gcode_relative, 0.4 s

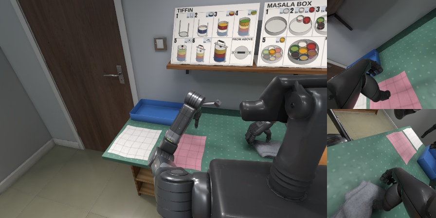R 508 -169 839, 5 -24 -97, -17 95 -25, 60, tips 15 9 124, 21 85 125, 4 84 125, -12 85 122, -28 87 109. L 550 158 932, 0 0 -100, -100 0 0, 60, tips 15 -9 124, 21 -84 126, 4 -84 125, -12 -85 122, -28 -87 109. Base. Camera -196 194 1509, 82 15 -55, 14 -99 -7

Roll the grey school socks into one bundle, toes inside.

T1 G91 G1 X0.4 Y-2.8 Z-35.0 A0.0 B0.2 C1.7 S60.3
T2 G91 G1 X0.0 Y0.0 Z0.0 A0.0 B0.0 C0.0 S60.2
